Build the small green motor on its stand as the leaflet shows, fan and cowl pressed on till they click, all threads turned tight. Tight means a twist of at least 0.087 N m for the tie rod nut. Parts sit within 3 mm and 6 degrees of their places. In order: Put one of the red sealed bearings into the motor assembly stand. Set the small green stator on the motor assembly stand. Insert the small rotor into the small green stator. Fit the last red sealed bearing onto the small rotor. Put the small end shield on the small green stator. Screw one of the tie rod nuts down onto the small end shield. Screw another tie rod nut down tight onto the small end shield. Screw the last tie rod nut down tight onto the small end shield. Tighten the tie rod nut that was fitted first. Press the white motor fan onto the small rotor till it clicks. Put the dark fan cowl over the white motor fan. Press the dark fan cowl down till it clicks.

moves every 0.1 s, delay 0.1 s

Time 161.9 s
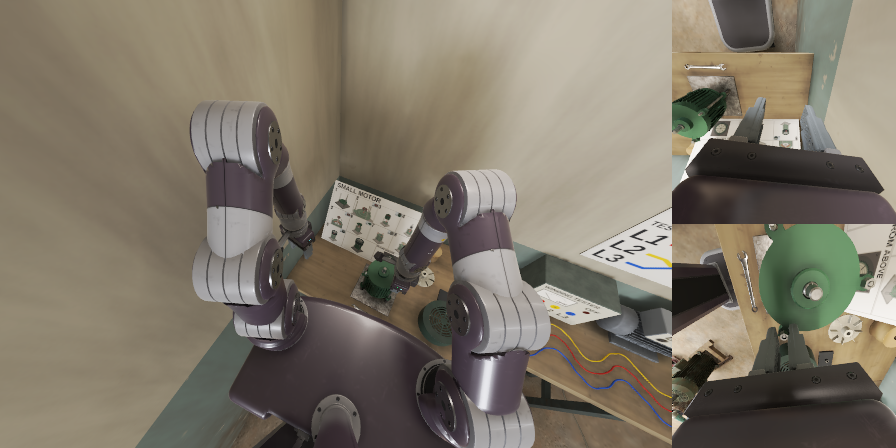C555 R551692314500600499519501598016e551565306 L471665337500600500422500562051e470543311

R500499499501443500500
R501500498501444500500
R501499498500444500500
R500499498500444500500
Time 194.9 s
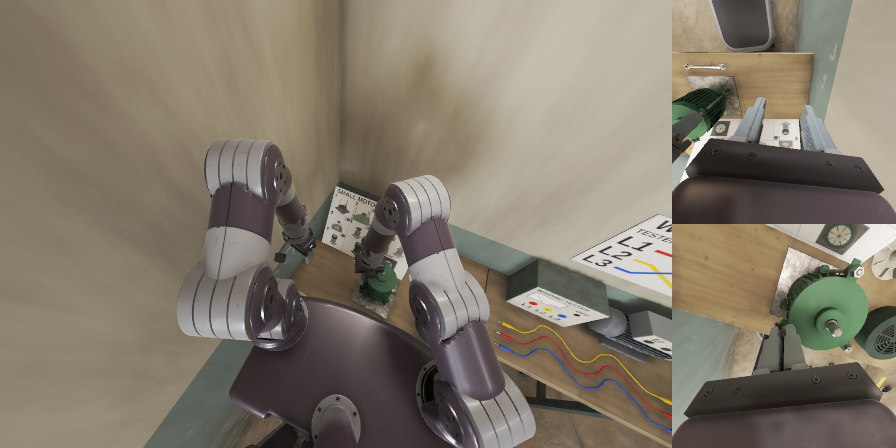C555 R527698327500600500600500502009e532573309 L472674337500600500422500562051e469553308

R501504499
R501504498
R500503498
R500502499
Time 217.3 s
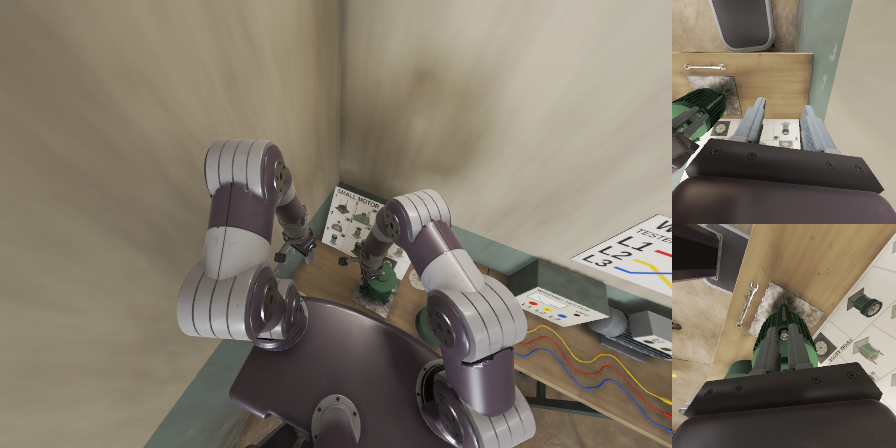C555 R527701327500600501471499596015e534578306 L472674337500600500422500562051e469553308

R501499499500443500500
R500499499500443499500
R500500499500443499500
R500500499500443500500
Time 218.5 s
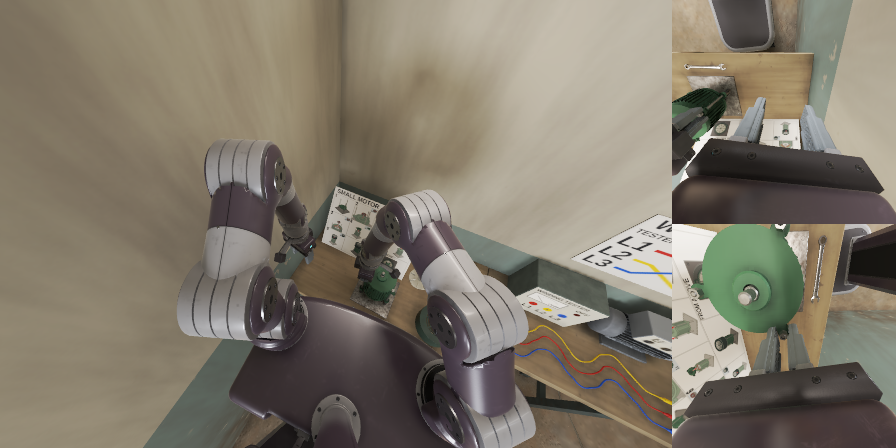C555 R527701327500600500478500403015e534578306 L472674337500600500422500562051e469553308

R501500499500444500500
R500499499500443500500
R500499498501443500500
R501499498501443500500
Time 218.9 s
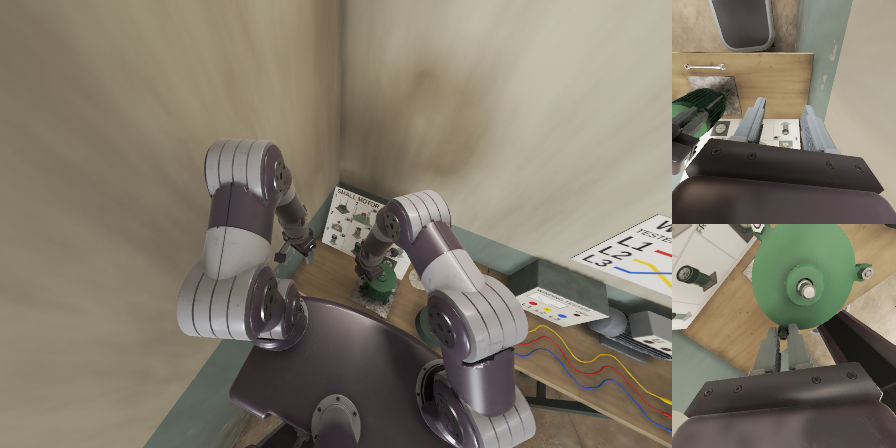C555 R527702327500600500560500420015e534578306 L472674337500600500422500562051e469553308

R501499499500443500500
R501499499500448500500
R501499499500468500500
R500499499500489500493
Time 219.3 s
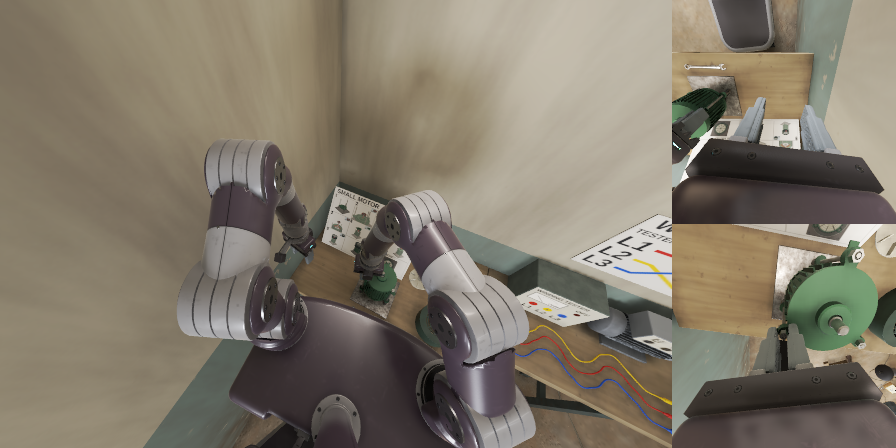C555 R527701327500600500600500492015e534578306 L472674337500600500422500562051e469553308

hold
hold
hold
R501500498501504500500
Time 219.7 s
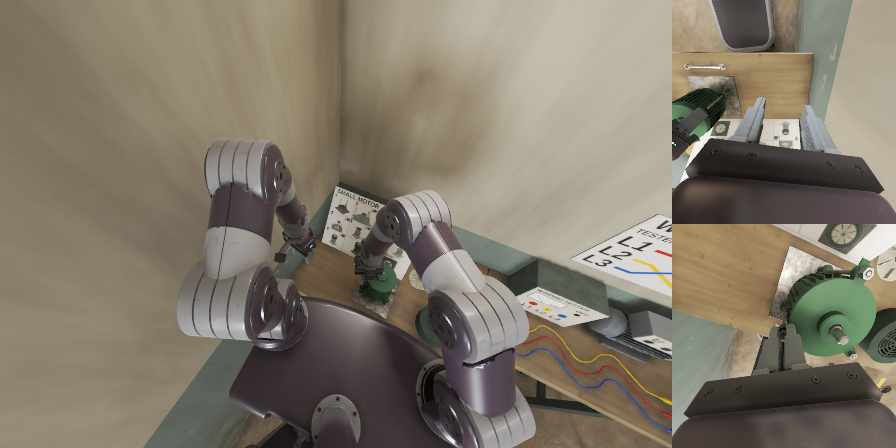C555 R527701327500600500600500502009e534578306 L472674337500600500422500562051e469553308

R501500498501524500500
R501500498500546500500
R501500498500555501500
R501500498500557501500
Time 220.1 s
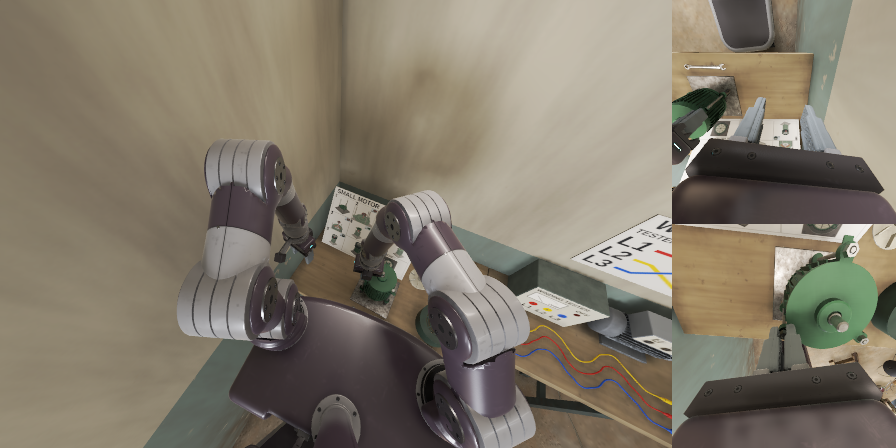C555 R527701327500600500594500467009e534578306 L472674337500600500422500562051e470553308

R501500498499557500500
R501500498499557500500
R501500498500557500500
R501500498500557500500
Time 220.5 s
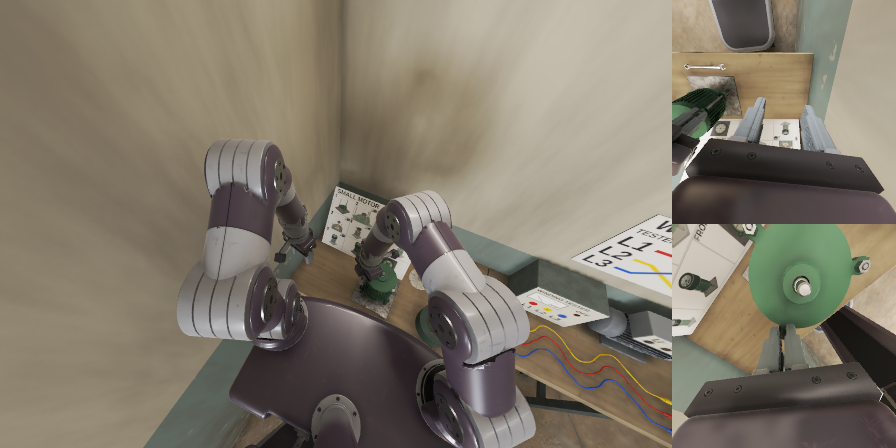C555 R527701327500600500535500406009e534578305 L472674337500600500422500562051e470553308

R501500498500557500500
R501500498500557501500
R501500498500557501500
R501500498500556500500
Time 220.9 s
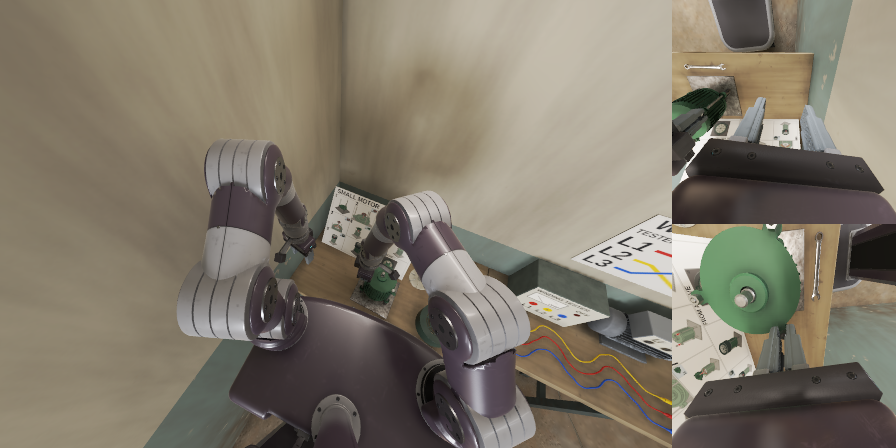C555 R527702327500600501450500413009e534578305 L472674337500600500422500562051e470553308

R501500497499556500500
R501500497499557501500
R501500497500557500500
R501500497500557500500
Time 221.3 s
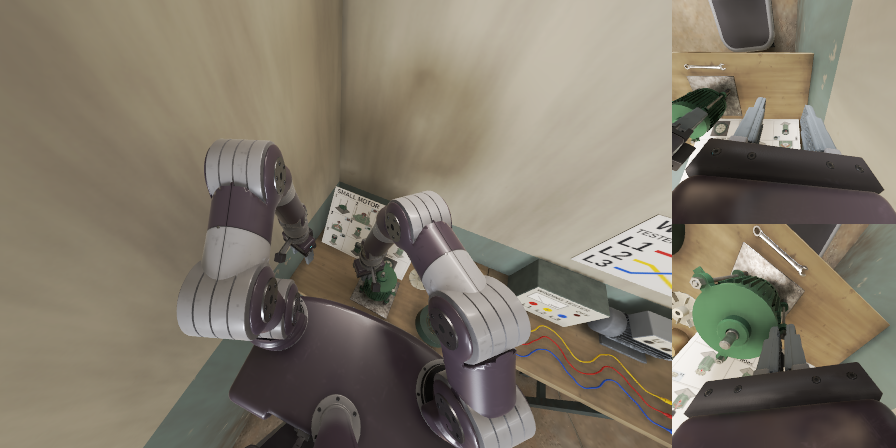C555 R527702327500600500402500482009e534578305 L472674337500600500422500562051e470553308

R501500497500557501500
R500500497500557501500
R500500497499556500500
R500500497499556501500
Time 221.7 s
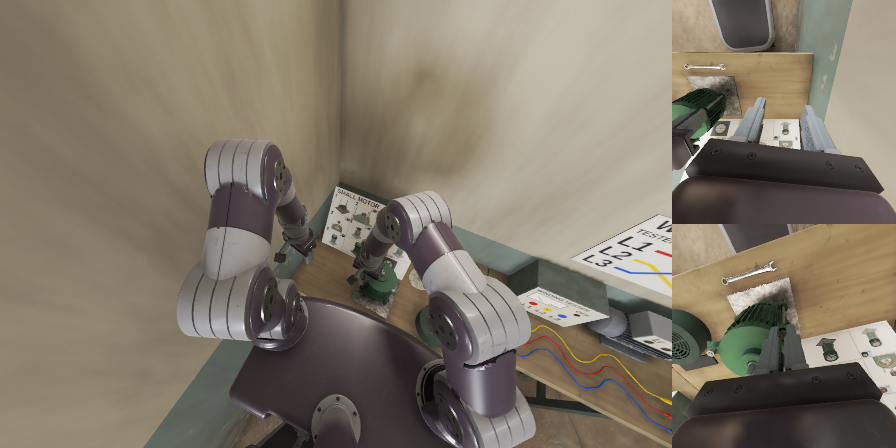C555 R527702327500600501423499564009e534578305 L472674337500600500422500562051e469553308

R500500498500557501500
R500500498500557500500
R500500498500557500500
R500500498500553501506
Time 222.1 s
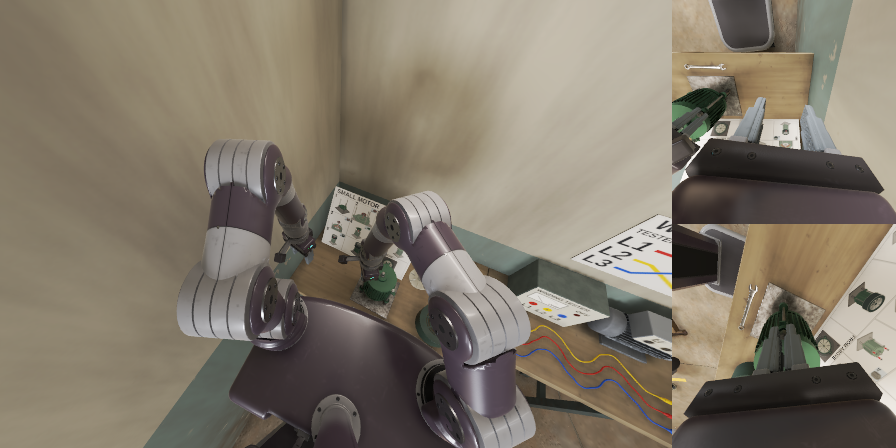C555 R527702327500600500499500600009e534578305 L471674337500600500422500562051e469553308

R500500498500532501500
R500500498500511500500
hold
hold
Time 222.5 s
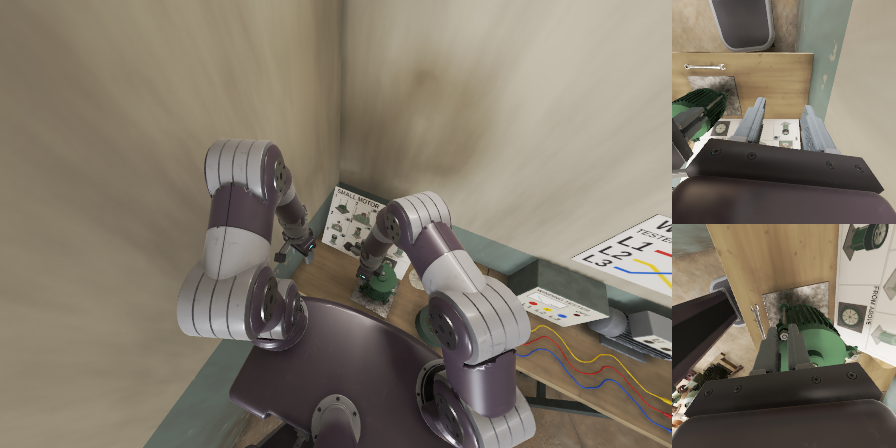C555 R527702327500600500549500587015e534578305 L471674337500600500422500562051e469553308

hold
R501499499500475500500
R501499499500451500500
R501499499500443500500
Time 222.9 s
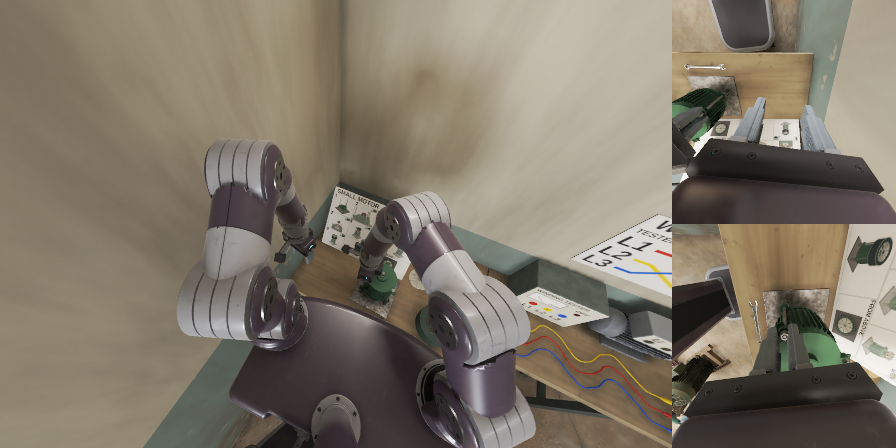C555 R527702327500600500524500597015e534578305 L472674337500600500422500562051e469553308

R501499498500443500500
R500499498500443500500
R500499499500443500500
R500499499501444500500
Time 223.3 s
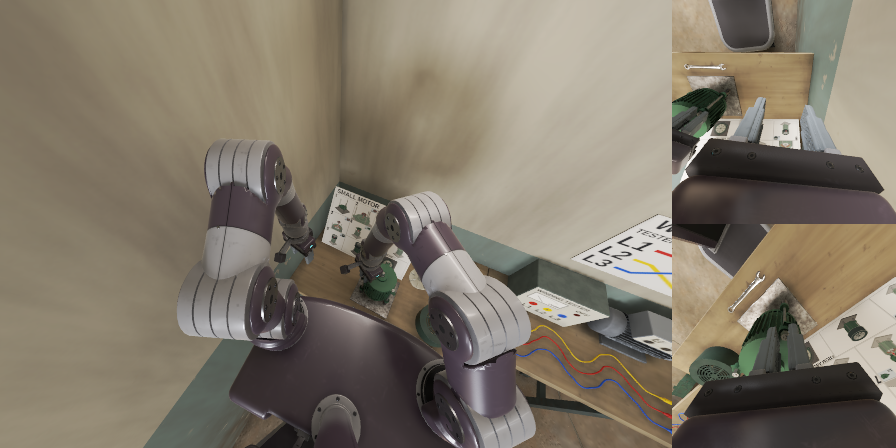C555 R527702327500600500441500581015e534578305 L472674337500600500422500562051e469553308

R501499499501444500500
R501499499500443500500
R501499499500443500500
R500499499500443499500
